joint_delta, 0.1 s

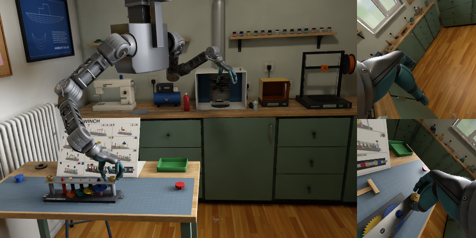R joints -35 46 26 81 95 -67 -93, 271 -565 98, 0 -1 -100, 61 79 -1, 34, tips 14 23 124, 23 72 125, 6 72 126, -10 40 64. L joints -39 28 50 144 56 -81 -1, 303 439 354, 0 0 -100, -100 0 0, 96, tips 15 12 123, 21 -106 124, 4 -106 125, -13 -107 122. Torso joints 570. Base. Camera 1162 -1284 660, -57 77 -28, 81 58 -5

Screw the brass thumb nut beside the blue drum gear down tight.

R580560415430510383330499t501500500i500500500m500500500r500500502 B500500500
